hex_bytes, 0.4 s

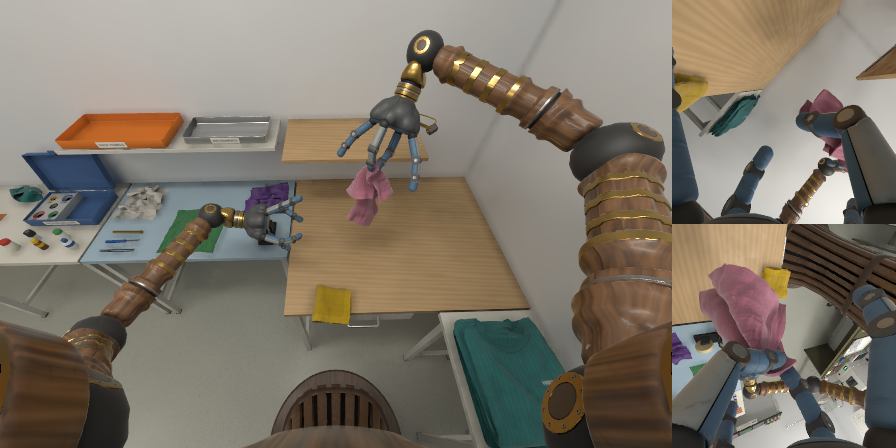R 107 443 534, -35 83 -45, -51 -56 -65, 1, tips 0 -10 174, 115 0 177, -5 10 173, -115 0 177. L -135 703 528, 97 26 3, -3 0 100, 49, tips 0 34 179, 146 0 157, 0 -35 179, -146 0 157. Base. Head 0 52. Camera 1732, 0 79 61, 100 0 0

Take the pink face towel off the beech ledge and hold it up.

81280B8058038037BEFFF8008008008008008008008008008008008007F47FD81D8387E080BBF5800800800800800800800800800800800800800800800800800
